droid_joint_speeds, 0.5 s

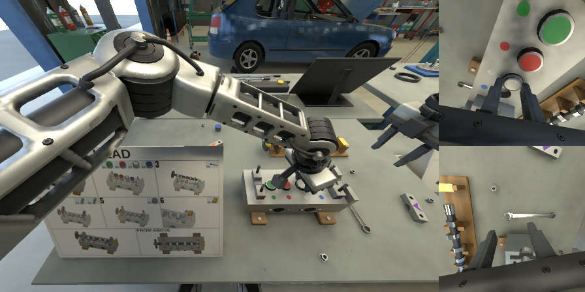R joints 117 86 -113 103 -87 94 -88, 370 -450 182, 0 0 -100, -97 -26 0, 51. L joints 100 -21 -111 80 -86 49 27, 329 -242 102, 9 -35 -93, 96 26 0, 30. Torso joints 426. Base. Head 0 47. Camera 120 0 478, 68 0 -73, 0 -100 0

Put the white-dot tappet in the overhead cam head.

[0.00, 0.00, 0.00, 0.00, 0.00, 0.01, 0.00, 0.54, 0.01, 0.00, 0.00, 0.01, 0.01, -0.01, 0.00, 0.64, -0.003, 0.000, 0.000, 0.000, 0.00, 0.00]
